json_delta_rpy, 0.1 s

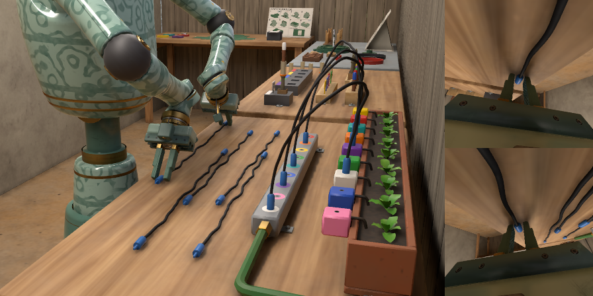R 270 -222 16, -1 -65 -76, 100 -2 1, 19. L 267 315 16, -1 65 -76, -100 -1 0, 19. Base. Camera 746 -1316 439, -28 92 -29, 96 29 0

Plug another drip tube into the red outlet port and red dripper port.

{"right": {"position": {"x": 0.6, "y": 0.3, "z": -0.1}, "rotation": {"roll": 0.0, "pitch": 0.0, "yaw": 0.5}, "grip": 0.00}, "left": {"position": {"x": 0.5, "y": -0.5, "z": 0.1}, "rotation": {"roll": -0.4, "pitch": -0.2, "yaw": 0.0}, "grip": 0.00}}
